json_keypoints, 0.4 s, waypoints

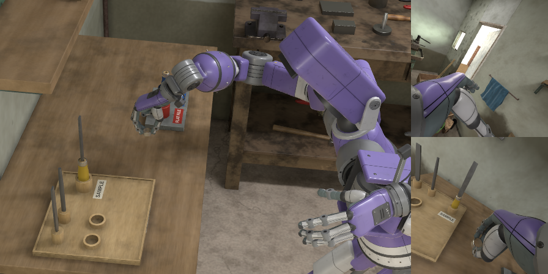R 596 -239 155, 1 0 -100, 98 -18 1, 17, tips 15 31 124, 24 63 125, 6 63 125, -10 42 56. L 249 380 456, 84 -39 -38, -44 -89 -7, 96, tips 15 12 123, 21 -106 124, 4 -106 125, -13 -107 122. Base. Camera 523 1239 1291, -5 -79 -61, -100 2 6
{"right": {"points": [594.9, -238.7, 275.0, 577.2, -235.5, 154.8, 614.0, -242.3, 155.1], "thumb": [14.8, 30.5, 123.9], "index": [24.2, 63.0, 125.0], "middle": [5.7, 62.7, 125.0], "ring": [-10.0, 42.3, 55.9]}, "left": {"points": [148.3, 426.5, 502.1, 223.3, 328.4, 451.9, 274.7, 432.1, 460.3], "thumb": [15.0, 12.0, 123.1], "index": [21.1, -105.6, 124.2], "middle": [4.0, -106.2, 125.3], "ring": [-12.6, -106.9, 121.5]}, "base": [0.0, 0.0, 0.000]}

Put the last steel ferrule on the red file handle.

{"right": {"points": [575.8, -381.3, 305.5, 564.9, -378.1, 185.5, 587.0, -385.9, 185.5], "thumb": [16.3, 46.4, 118.9], "index": [22.7, 54.7, 122.3], "middle": [5.6, 55.4, 121.9], "ring": [-9.9, 41.9, 56.6]}, "left": {"points": [148.0, 426.7, 502.1, 223.1, 328.7, 451.9, 274.4, 432.4, 460.2]}, "base": [0.1, -0.1, 0.000]}
